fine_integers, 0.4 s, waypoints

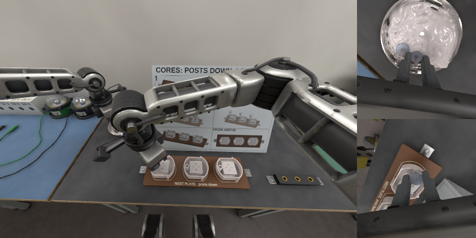R 279 80 864, 0 -3 -100, 73 68 -1, 23. L 467 271 828, 0 0 -100, -73 -68 0, 19. Base. Head 0 46. Camera 121 0 1216, 70 0 -72, 0 -100 0
27946,8005,86354,12496,28664,-330,2296,46657,27088,82760,-28816,12512,-82,1898,0,0,0,9,7986

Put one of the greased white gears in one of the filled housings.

27948,7976,86381,12496,28670,-321,3796,46654,27088,82757,-28816,12513,-82,0,-1,-2,0,7,7982
